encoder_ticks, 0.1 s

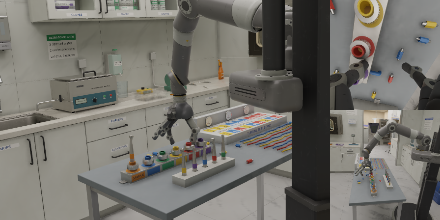R joints -28 66 -21 82 22 44 -58, 660 141 881, 0 0 -100, 78 62 0, 80, tips 0 -52 176, 30 124 157, 0 52 178, -30 124 157. Torso joints 941. Base. Camera -856 692 1338, 94 -30 -19, -31 -95 -6
1732,2802,1803,2985,2296,2548,1383,80,0,-52,176,30,124,157,0,52,178,-30,124,157,941,0,0,2048

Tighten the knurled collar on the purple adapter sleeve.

1749,2770,1820,3060,2314,2494,1363,82,0,-53,175,30,124,157,0,52,178,-30,124,157,941,0,0,2048
